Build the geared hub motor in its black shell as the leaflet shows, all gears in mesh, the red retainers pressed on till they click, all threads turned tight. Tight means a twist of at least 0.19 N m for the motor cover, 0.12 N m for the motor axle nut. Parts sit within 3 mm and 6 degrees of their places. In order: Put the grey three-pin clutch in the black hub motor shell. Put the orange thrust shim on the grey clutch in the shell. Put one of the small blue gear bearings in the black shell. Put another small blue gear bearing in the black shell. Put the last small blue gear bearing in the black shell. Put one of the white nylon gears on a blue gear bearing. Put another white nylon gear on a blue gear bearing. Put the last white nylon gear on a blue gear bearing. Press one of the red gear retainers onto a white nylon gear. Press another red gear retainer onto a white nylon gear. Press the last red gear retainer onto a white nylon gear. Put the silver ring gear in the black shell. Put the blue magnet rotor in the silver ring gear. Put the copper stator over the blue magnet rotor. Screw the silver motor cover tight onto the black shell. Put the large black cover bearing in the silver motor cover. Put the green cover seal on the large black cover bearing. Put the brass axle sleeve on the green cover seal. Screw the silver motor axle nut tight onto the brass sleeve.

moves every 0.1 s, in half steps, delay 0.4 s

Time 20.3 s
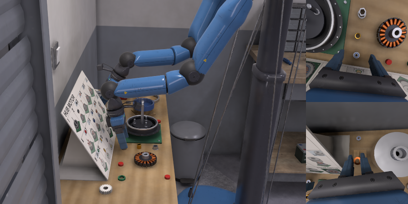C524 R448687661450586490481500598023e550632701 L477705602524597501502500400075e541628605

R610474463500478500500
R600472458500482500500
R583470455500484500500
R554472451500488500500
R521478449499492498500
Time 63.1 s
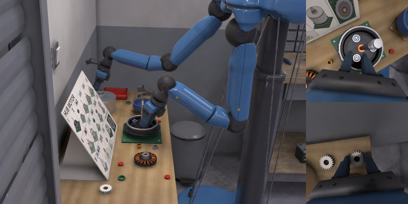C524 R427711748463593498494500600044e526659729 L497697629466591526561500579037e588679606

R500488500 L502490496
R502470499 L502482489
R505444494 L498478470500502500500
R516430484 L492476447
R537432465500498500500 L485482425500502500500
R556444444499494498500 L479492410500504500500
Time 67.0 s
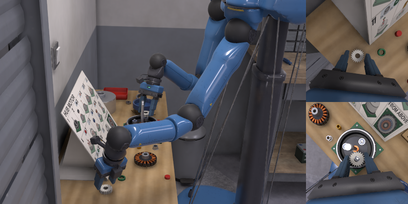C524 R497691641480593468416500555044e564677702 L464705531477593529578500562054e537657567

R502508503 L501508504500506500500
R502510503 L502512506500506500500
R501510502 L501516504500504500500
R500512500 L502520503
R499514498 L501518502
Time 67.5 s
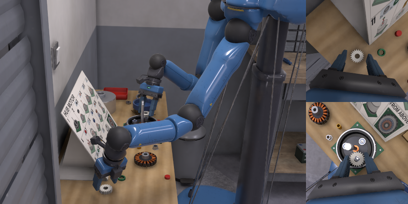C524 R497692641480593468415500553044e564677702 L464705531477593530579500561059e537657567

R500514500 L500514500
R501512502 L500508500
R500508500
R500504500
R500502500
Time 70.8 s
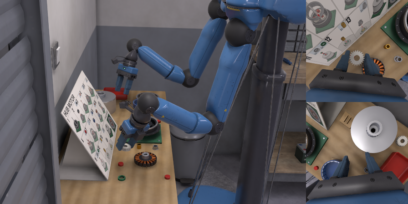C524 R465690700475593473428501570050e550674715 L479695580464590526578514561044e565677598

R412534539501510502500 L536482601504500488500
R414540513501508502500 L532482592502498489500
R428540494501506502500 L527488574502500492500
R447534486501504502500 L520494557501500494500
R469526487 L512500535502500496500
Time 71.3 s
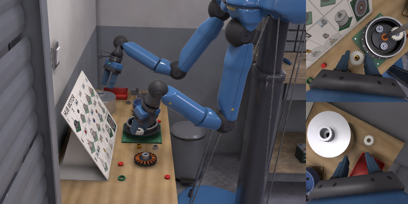C524 R444693724471593476438501578050e535666723 L491693609470591528577506563044e577679606

R486518490 L506504515
R495510493 L502504506
hold
L500500500
R500500500
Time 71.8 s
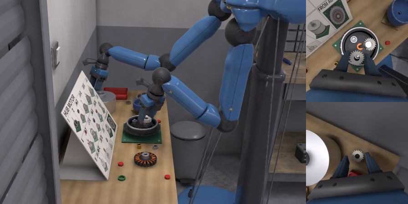C524 R428703725470593478441501581050e523658724 L498690628476593529577500564044e579679607

hold
R500500500
R500500500500500500510
hold
hold
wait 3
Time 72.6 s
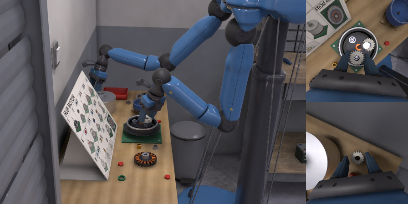C524 R427705724470593478441500581050e523658724 L498691629476593529577500564044e579679607

R500500500 L500500500
R500506500 L500504500
R499514498 L500506500
R499522498 L500508500
R499524498 L500510500
R500518500 L502512499
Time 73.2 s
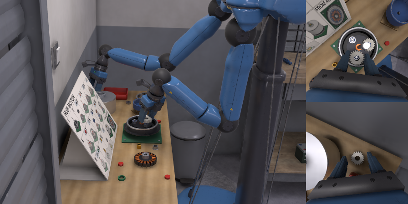C524 R427705724470593478441500581060e523658724 L498691629476593529577500563044e579679607

R500512500 L503514501
L501514502
L500514500
L500512500
L500506500
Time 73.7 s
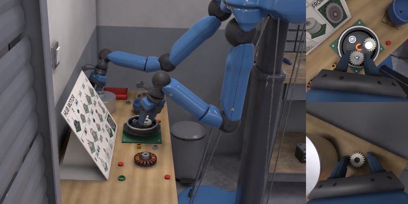C524 R426710724470593478441500581060e523658724 L498694629476593529577500563044e581679607

L500502500
hold
hold
R500502500500502500460 L500502500499500498510
R500502500500502500460 L500502500499500498506
R500502500500500500460
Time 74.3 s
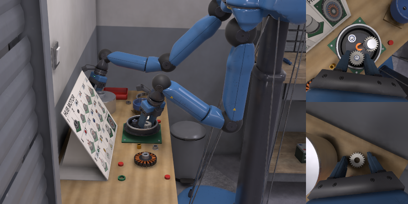C524 R426711724470593478441500581060e523658724 L498697629476593529577500564044e583679607

hold
R500502500500500500460
R500502500499500498490
R500498500499500498490 L501492497499502503500
R500490500500500500490 L504482492498508504500
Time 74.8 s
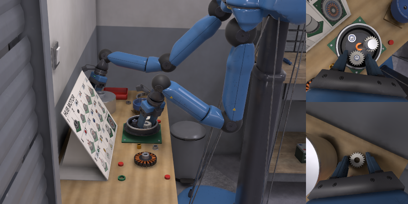C524 R427711724469593478442500581046e523658724 L498697629476593529577500564054e583679607

R506478501 L506476481490522510500
R513466501 L506472467480542521500
R526462502 L503474454473558528500
R544462504 L498482448467570530500
R560466502 L492488450463574531500
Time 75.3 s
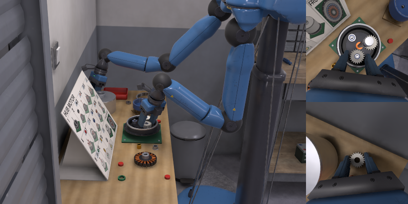C524 R427709724470593478442500581044e523658724 L498695627476593528580503559050e583679607

R565470499 L487490453458574531500
R561478497 L480490458454574529500
R549484498 L475490464455574526500
R536490499 L471490464454574525500
R523494499 L468490464450574522500
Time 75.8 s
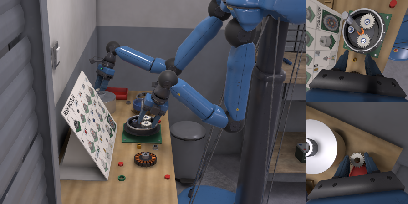C524 R438699724469593478442500581044e531664723 L498690614465591519593537497050e585679607

R512496499 L468488464447572522500
R506498501 L470486460446570520500
L473486458448564516500
L478488457456554513500
L483490461467540508500
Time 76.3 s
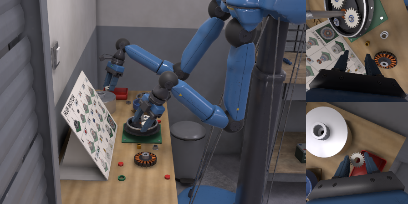C524 R449696724470593478442500581044e540669722 L490687604452588508553536424050e585679607

L488494472477524506500
L493498486488512504500
hold
L500498500
hold
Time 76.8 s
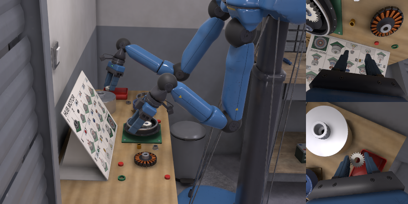C524 R449696724470593478442500581044e540670722 L483684593443582500504503400050e582679607

hold
R500496500 L500496500
R500488500e500488500 L500488500e500488500
R500474500e500474500 L500474500e503474501
R500462500e500462500 L502462499e500462500
R502454499e498458501 L502454499e497460499
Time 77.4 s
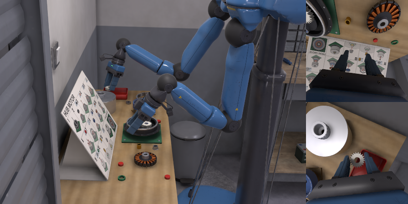C524 R449696724470593478442500581044e540670722 L483684592443582499501500400050e582679607

R502448499e497458499 L500448500e494460499
R500454500e498458501 L501454502e497460499
R500460500e500460500 L500460500e500460500
R500460500e500460500 L500462500e500460500
R500460500e500460500 L500460500e500460500
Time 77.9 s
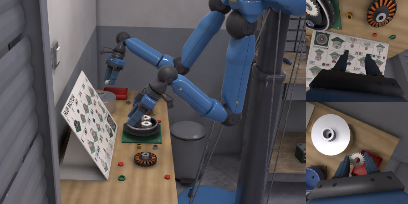C524 R449686724470593478442500581044e540662722 L483674592442582499501500400050e581672606

R500460500e500460500 L502460499e500460500
R500460500e500460500 L502460499e500460500
R500460500e500460500 L500460500e500460500
R500460500e500460500 L500460500e500460500
R500462500e502460499 L500462500e500460500
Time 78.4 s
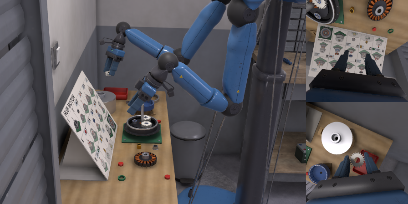C524 R449674724470593478442500581044e540651722 L483662592443582499501500400050e581661606

R502462499e502460499 L500462500e503460501
R503464501e503460501 L501464502e503460501
R501472502e504462499 L501472502e508460502
R500484500e503476501 L500484500e506476501
hold
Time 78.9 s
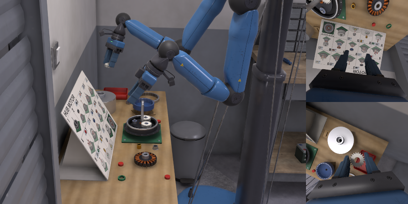C524 R449664724470593478442500581044e540639722 L483652592443582499501500400050e581650606

hold
hold
L500498500
hold
R503500493500498500500 L502502496503496501486
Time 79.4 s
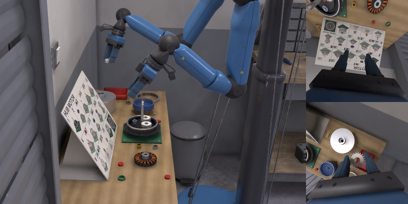C524 R449659724470593478442500581044e540632722 L483646592443582499501500400050e582642607

R505502482503492501500 L500512490507490500500
R510506462507484500500 L499526481516478499500
R515512437511472498500 L496542473528460495500
R519518414515456497500 L494552470538444495500
R523522396518440495500 L491558472544434494500
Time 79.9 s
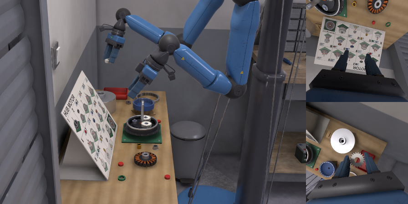C524 R449659723470593478441500580044e540632722 L483647591443582499504502400050e582642607

R527524391519428492500 L489558476549428493500
R527522391519420492500 L487552477549426493500
R527520394516416491500 L485546474548424491500
R527520399512412489500 L483542473546424493500
R528522400506412488500 L482540471546424493500
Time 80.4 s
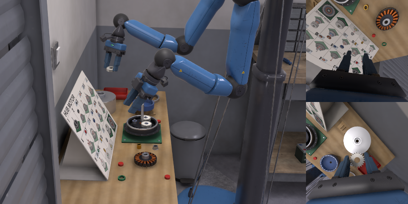C524 R454664701482596481413493549044e541633715 L481660584447585500550532419036e583642607

R531522401503412486500 L484538470545422491500
R534522401500412486500 L486540473542422490500
R539526402494414485500 L490546478542422490500
R547532407490416482500 L491550484540420492500
R557538410486418483500 L496554491539420490500
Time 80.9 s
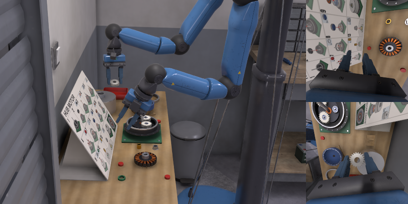C524 R462670672505599488405501468044e535629702 L476673577452588503588548492036e577642605

R562542421485428486500 L498556494539420490500
R561544434486442487500 L501560497536422489500
R555542450488456489500 L502560499532430490500
R543536463490470492500 L500554500524444493500
R528528478494482495500 L500544500517460496500
